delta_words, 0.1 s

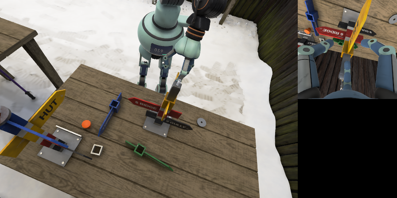R 164 410 363, -15 93 -33, 83 -7 -56, 72, tips 0 -44 146, 38 22 147, -38 22 146. Base. Camera 727, 11 86 50, 99 -13 0

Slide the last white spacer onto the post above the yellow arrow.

R left 17 up 8 away 13 tipnear 1 cw 14 tipright 3 open 1t500500500i500500500m500500500 B500500500
